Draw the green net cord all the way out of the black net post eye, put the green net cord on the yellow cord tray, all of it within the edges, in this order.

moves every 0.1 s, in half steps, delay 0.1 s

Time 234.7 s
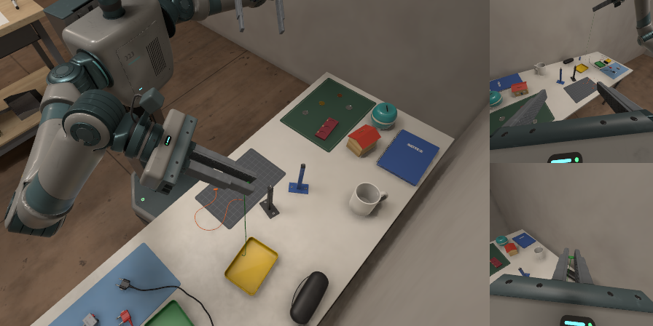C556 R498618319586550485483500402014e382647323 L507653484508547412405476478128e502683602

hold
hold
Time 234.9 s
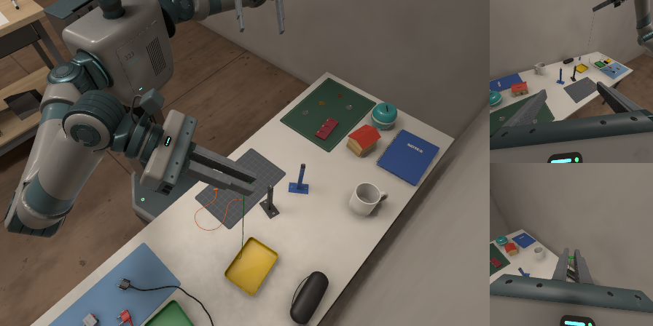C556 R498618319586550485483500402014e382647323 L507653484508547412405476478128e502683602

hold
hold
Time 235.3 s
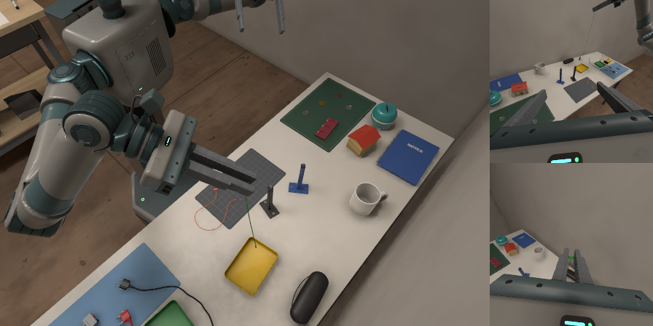C556 R498618319586550485483500402014e382647323 L507653484508547412405476478128e502683602

hold
hold
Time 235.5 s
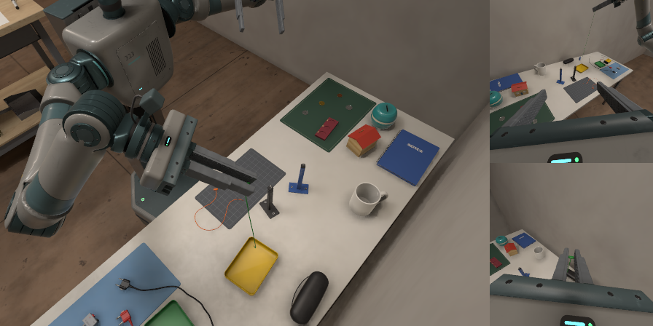C556 R498618319586550485483500402014e382647323 L507653484508547412405476478128e502683602

R498522501
R498548501
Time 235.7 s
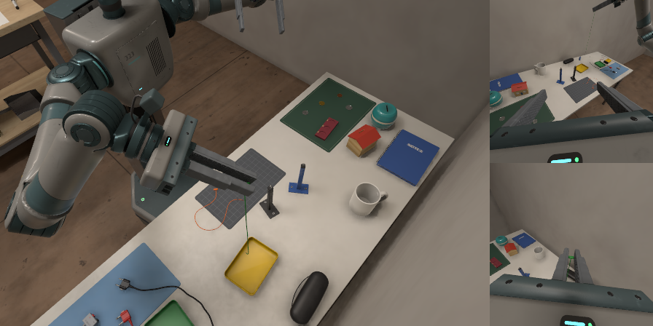C556 R498618319586550485483500402014e382647323 L507653484509547412405476478128e502683602

R498584501
R496606501501500502500
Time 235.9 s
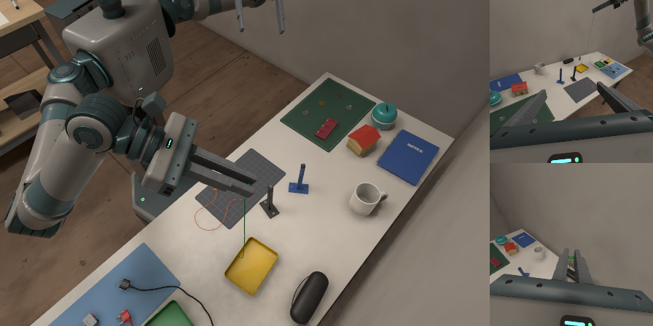C556 R498621319585550485483500402014e381648323 L507653484508547412405476478128e502683602

R496620501
R496626501
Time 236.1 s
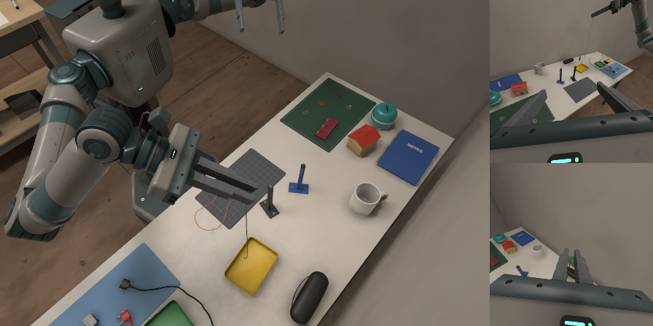C556 R498629319585550485482500402014e378653322 L507653484508547412405476478128e502683602

R498628501501500502500
R498628501e456558501
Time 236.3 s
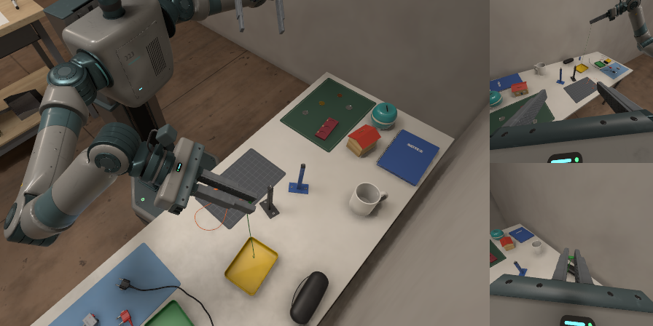C556 R498639319585550485482500402014e374658322 L507653484508547412405476478128e502683602

R499628503501500504500e459552502
R497628503
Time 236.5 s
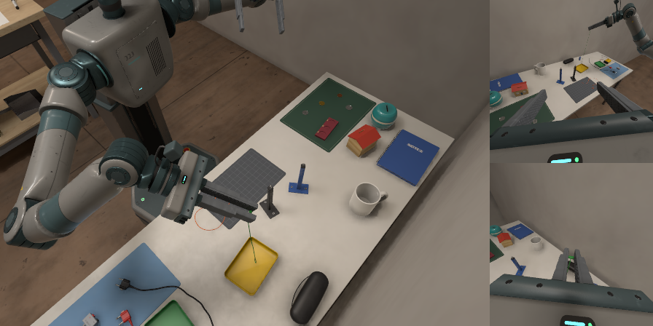C556 R498650319585551485482500402014e371663322 L507653484508547412405476478128e502683602

R497628503
R496628501
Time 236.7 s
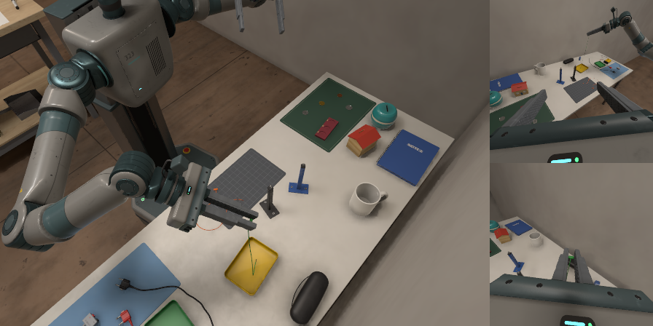C556 R498660319584552485482500402014e367667322 L507653484508547412405476478128e502683602

R498628501501498502500
R498628501
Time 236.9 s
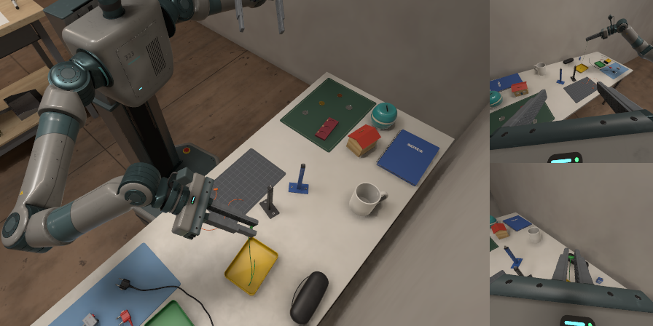C556 R498671319584552485482500402014e364672322 L507653484508547412405476478128e502683602

R498628501501500502500
R496628501501500502500
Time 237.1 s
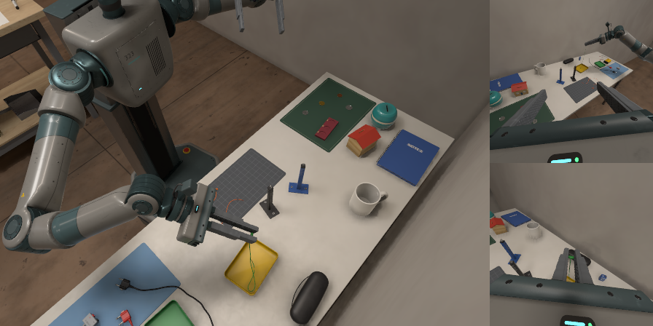C556 R498681319584552485483500401014e362676323 L507653484508547412405476478128e502683602

R496628501e483544512
R496628501499502503500
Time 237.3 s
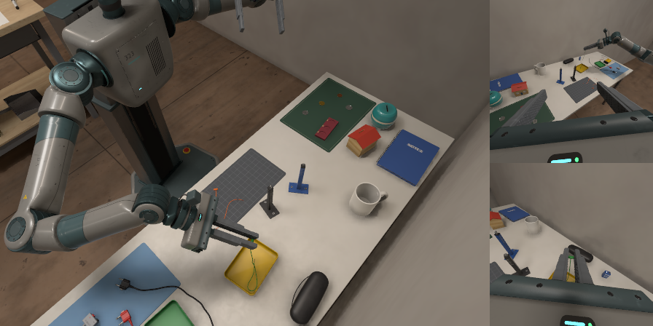C556 R498692319584553486483500401014e360680324 L507653484508547412405476478128e502683602

R498626501
R499628503501500502500
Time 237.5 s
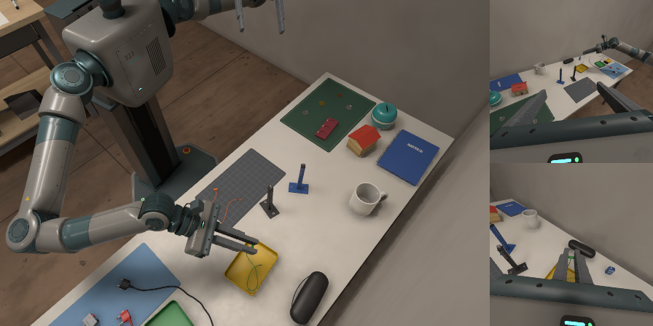C556 R498702319583553485483500402014e358683325 L507653484508547412405476478128e502683602

R499628503501500502500
R498626501501500502500
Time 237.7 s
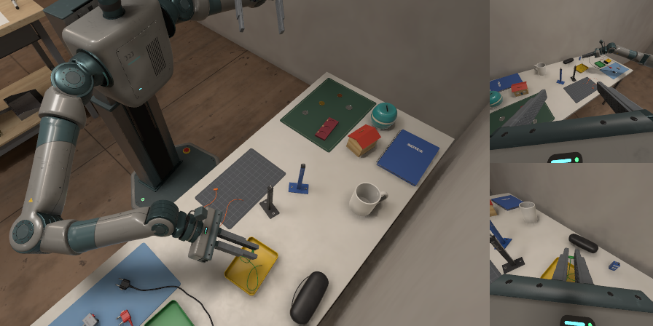C556 R498713319583554485482500402014e358688326 L507653484508547412405476478128e502683602

R499614503501500502500
R498598501e505538515
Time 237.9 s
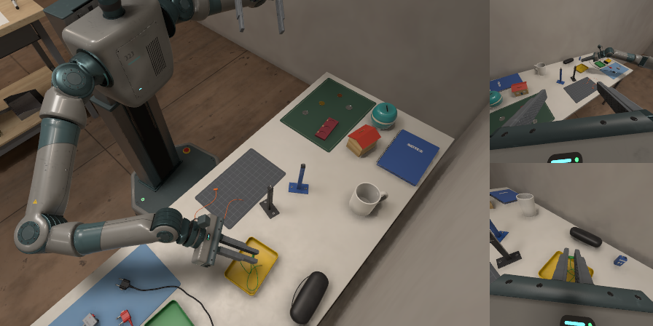C556 R498723319583554485482500402014e357692328 L507653484508547412405476478128e502683602

R496580501501500502500e505528511
R496564501
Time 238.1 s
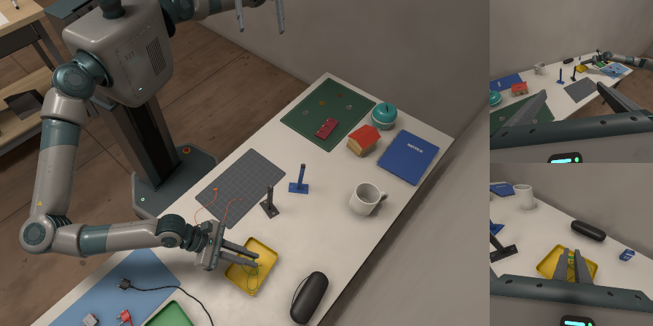C556 R498732319582555486483500402014e357696330 L507653484508547412405476478128e502683602

R497546503
R499530503
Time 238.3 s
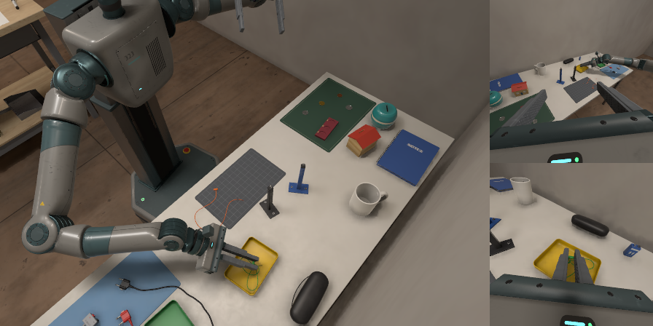C556 R498738319582555486483500402014e357697330 L507653484509547412405476478128e502683602

R498516501
hold
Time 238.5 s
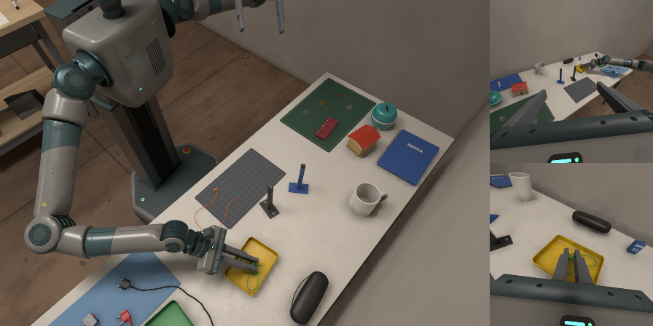C556 R498741319582555486483500402014e357699331 L507653484509547412405476478128e502683602

hold
hold
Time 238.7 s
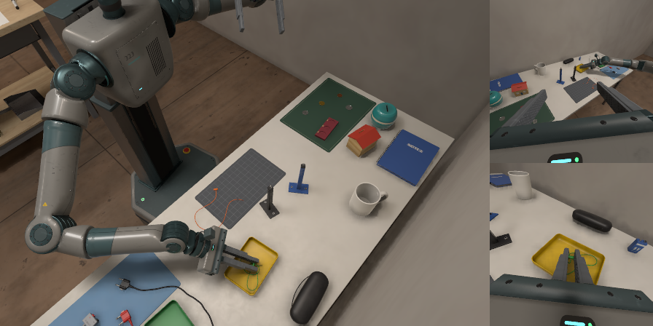C556 R498742319582555486482500402014e357699331 L507653484509547412405476478128e502683602

hold
R498498501500500500518
hold
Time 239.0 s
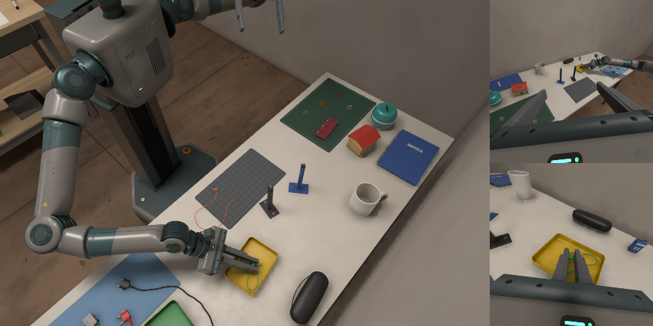C556 R498742319582555486482500402014e357699331 L507653484509547412405476478128e502683602

hold
hold
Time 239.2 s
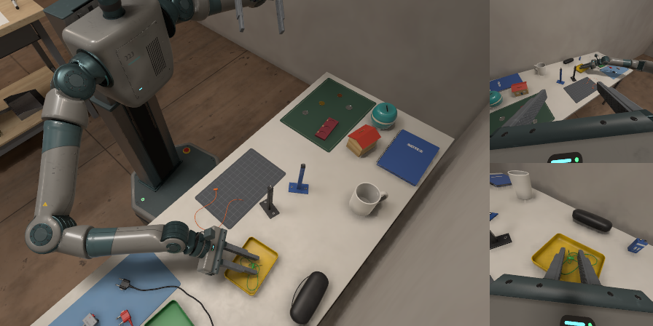C556 R498742319582556486482500402032e357699331 L507653484509547412405476478128e502683602

R494488502
R484472503
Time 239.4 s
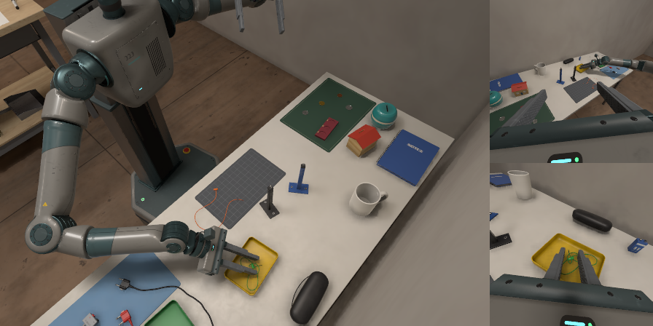C556 R498742319582556486482500402032e357699331 L507653484509547412405476478128e502683602

R470448505500500500523
R456422507
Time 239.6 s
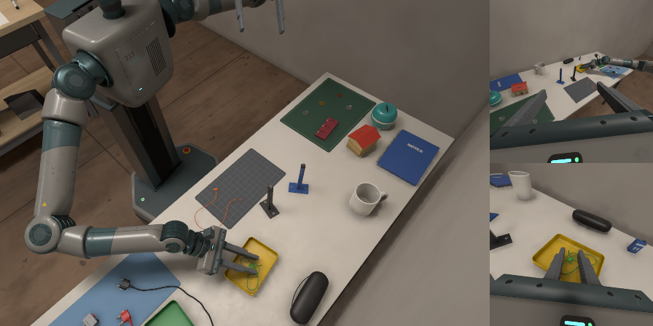C556 R497741319582556486482500402032e357699331 L507653484508547412405476478128e502683602

R445402511500500500540
R435384512500500500535e442428482
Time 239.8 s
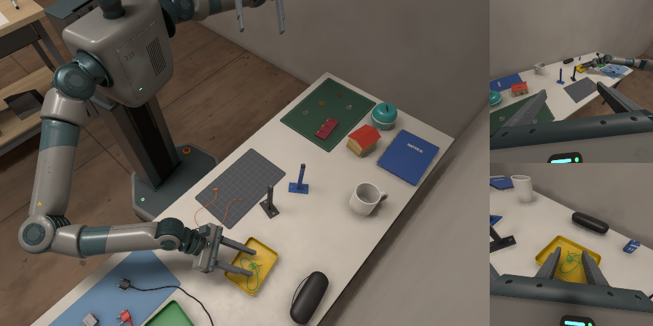C556 R494736319582556486482500402055e354696330 L507653484508547412405476478128e502683602

R431380515500500500540e438422484
R433382513500500500538e441422487
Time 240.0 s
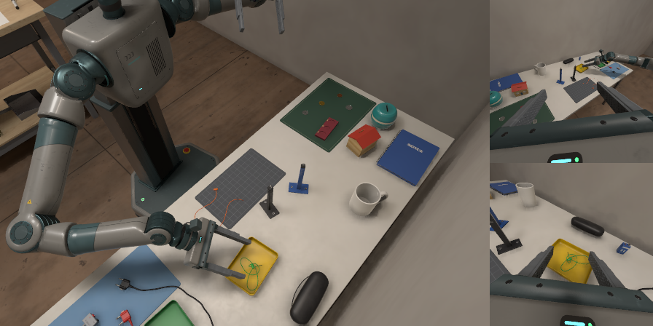C556 R489727320582556485482500402090e349691329 L507653484508547412405476478128e502683602

R441396512
R451412511
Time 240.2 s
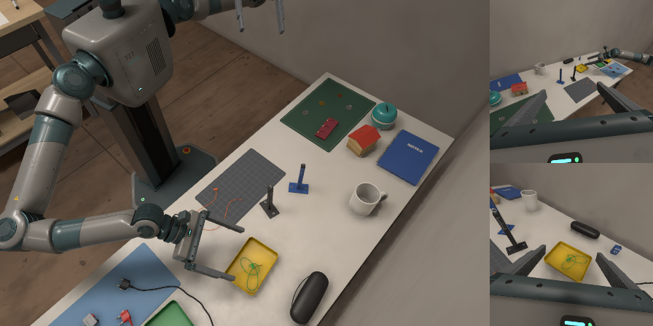C556 R484717321582556485482500402128e344684327 L507653484508547412405476478128e502683602

R463436509
R478462505500498500500
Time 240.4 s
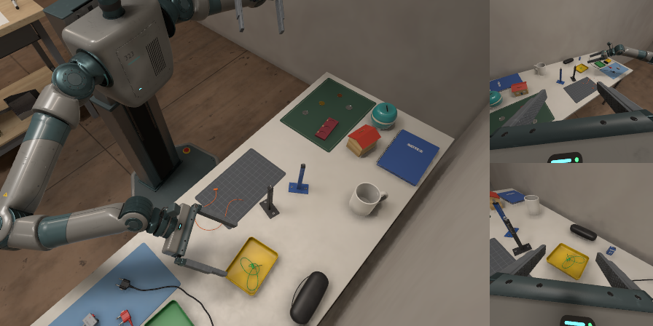C556 R480710322582556485482500402128e340679327 L507653484508547412405476478128e502683602

R488482502
hold
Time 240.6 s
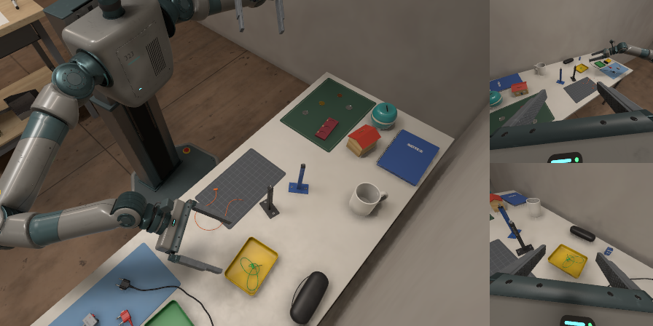C556 R477706322582556485482500402128e338677327 L507653484508547412405476478128e502683602

hold
hold
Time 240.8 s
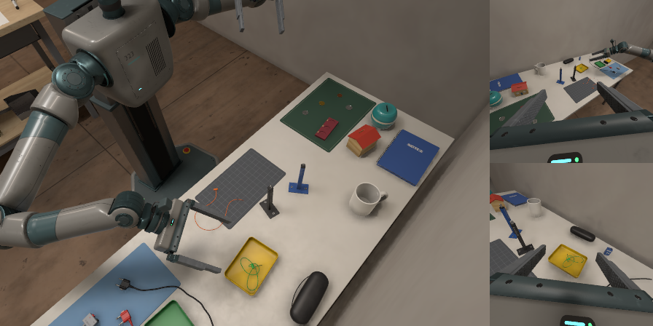C556 R477705322582556485482500402128e337676327 L507653484508547412405476478128e502683602

hold
hold
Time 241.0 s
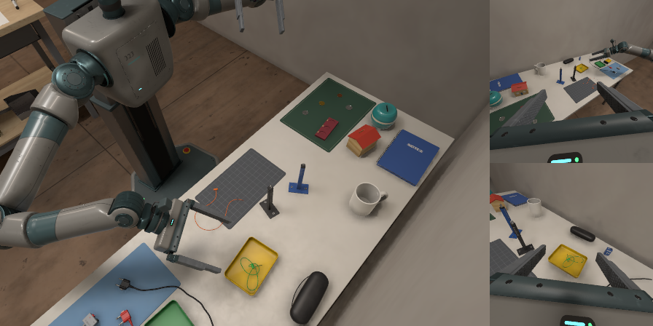C556 R477705322582556486483500402128e337676327 L507653484508547412405476478128e502683602

hold
hold
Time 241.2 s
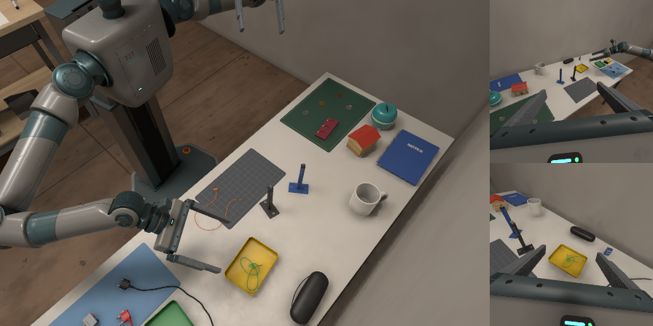C556 R477705322582556486483500402128e337676327 L507653484509547412405476478128e502683602

hold
hold
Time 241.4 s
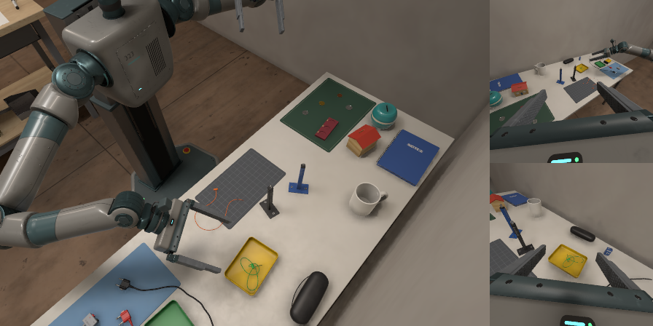C556 R477705322582556486483500402128e337676327 L507653484508547412405476478128e502683602

done
